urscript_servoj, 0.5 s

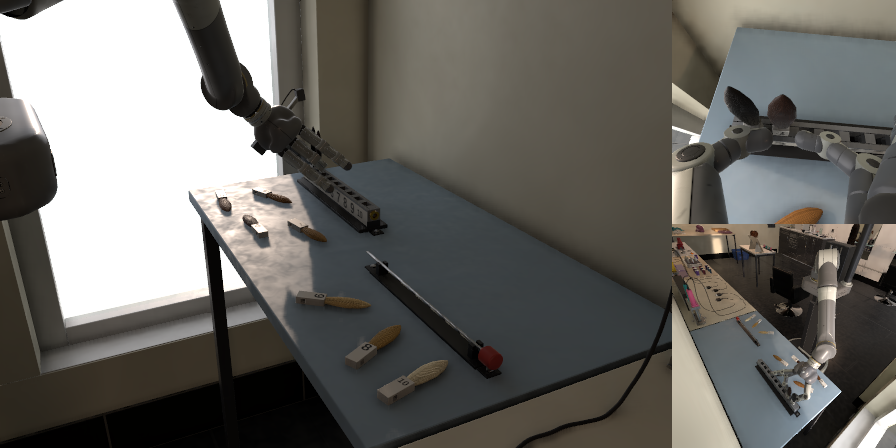R joints -33 68 13 76 94 -42 41, 729 423 63, 70 -2 -72, -2 -100 0, 24, tips 0 -24 158, 30 124 157, 0 23 160, -30 122 160. Torso joints 890. Camera 129 -786 500, 43 81 -40, 88 -48 -2
servoj([-0.5824, 1.1821, 0.2339, 1.3307, 1.6421, -0.7398, 0.7214])
rq_move(215)
set_thumb([0.000, -0.024, 0.158])
set_index([0.030, 0.124, 0.157])
set_middle([0.000, 0.023, 0.160])
set_ring([-0.030, 0.122, 0.160])
set_torso([0.890])

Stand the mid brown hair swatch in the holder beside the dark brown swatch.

servoj([-0.5989, 1.1517, 0.2283, 1.3861, 1.6270, -0.7503, 0.7733])
rq_move(184)
set_thumb([0.000, -0.034, 0.159])
set_middle([0.000, 0.032, 0.160])
set_ring([-0.030, 0.126, 0.155])
